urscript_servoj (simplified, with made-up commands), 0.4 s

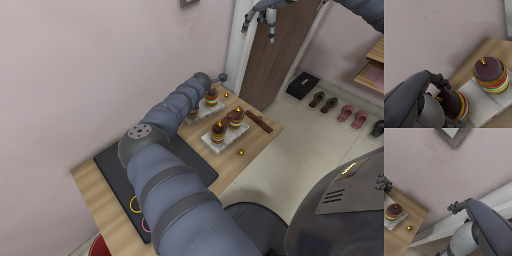R joints 61 69 -43 110 -114 82 -147, 540 -360 323, 0 0 -100, 100 0 0, 96, tips 15 -12 123, 24 105 124, 6 106 125, -10 40 66, -22 39 60. L joints 75 -2 -100 62 45 -54 67, 624 -111 81, 0 -1 -100, -97 26 -1, 62, tips 14 -7 124, 24 -83 125, 7 -84 126, -10 -42 59, -22 -41 54. Torso joints 752. Base. Camera 209 222 645, 45 -35 -82, -65 -76 -3
right: servoj([1.0700, 1.2046, -0.7451, 1.9179, -1.9870, 1.4232, -2.5575])
right: rq_move(0)
right: set_thumb([0.015, -0.012, 0.123])
right: set_index([0.024, 0.105, 0.124])
right: set_middle([0.006, 0.106, 0.125])
right: set_ring([-0.010, 0.040, 0.066])
right: set_little([-0.022, 0.039, 0.060])
left: servoj([1.3039, -0.0290, -1.7492, 1.0773, 0.7927, -0.9460, 1.1737])
left: rq_move(91)
left: set_thumb([0.014, -0.007, 0.124])
left: set_index([0.024, -0.083, 0.125])
left: set_middle([0.007, -0.084, 0.126])
left: set_ring([-0.010, -0.042, 0.059])
left: set_little([-0.022, -0.041, 0.054])
set_torso([0.752])
set_base([0.000, 0.000, 0.0000])

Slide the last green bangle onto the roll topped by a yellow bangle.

right: servoj([1.0698, 1.2051, -0.7449, 1.9190, -1.9870, 1.4232, -2.5568])
right: set_middle([0.005, 0.106, 0.125])
right: set_little([-0.021, 0.039, 0.060])
left: servoj([1.3338, -0.0123, -1.7275, 1.1204, 0.8108, -0.9832, 1.1667])
left: rq_move(85)
left: set_thumb([0.015, -0.007, 0.124])
left: set_index([0.024, -0.087, 0.125])
left: set_middle([0.007, -0.086, 0.126])
left: set_ring([-0.010, -0.041, 0.063])
left: set_little([-0.021, -0.039, 0.057])
set_base([0.000, 0.000, 0.0001])
